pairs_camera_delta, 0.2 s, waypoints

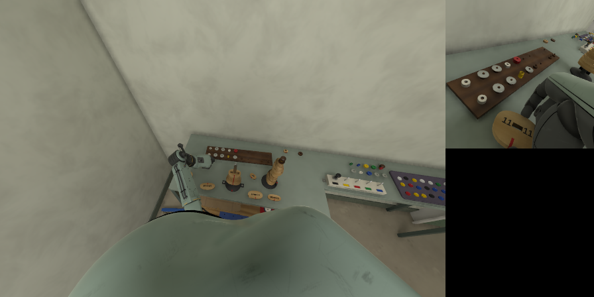R -121 102 973, -5 39 92, 98 -16 12, 32, tips 21 21 135, 21 90 137, 8 54 76, -13 52 67. Base. Head -40 54. Camera 886, 0 -59 -81

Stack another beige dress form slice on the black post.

position x=+19 y=-10 z=-37 rotation rx=+0.0 ry=-4.4 rz=-6.0 grip=-15 thumb thumb_x=+0 thumb_y=+3 thumb_z=+0 index index_x=+0 index_y=-4 index_z=-1 middle middle_x=+0 middle_y=+0 middle_z=+0 ring ring_x=+0 ring_y=+0 ring_z=+0 | base forward=+0 left=+0 turn_left=+0.0
